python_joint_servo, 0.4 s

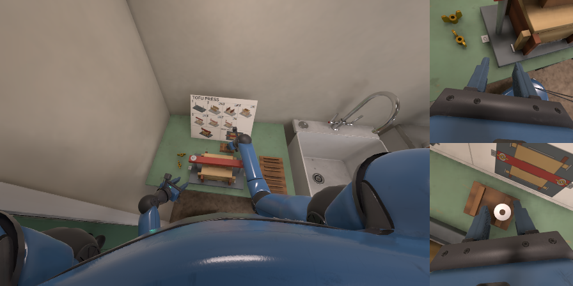R joints 1 7 84 8 -67 161, 576 -191 37, 42 13 -90, 30 -95 0, 44. L joints 7 -33 124 36 -61 123, 350 132 107, 55 -46 -70, -65 -76 -1, 44. Torso joints 758. Base. Camera 99 -10 870, 53 -7 -85, -14 -99 0
right.servo_j([0.010, 0.130, 1.466, 0.145, -1.166, 2.802])
right.gripper.move(0.044)
left.servo_j([0.120, -0.584, 2.161, 0.631, -1.067, 2.153])
left.gripper.move(0.044)
torso.move(0.758)
base.move(0.000, 0.000, 0.000)

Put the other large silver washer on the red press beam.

right.servo_j([0.008, 0.142, 1.427, 0.146, -1.137, 2.799])
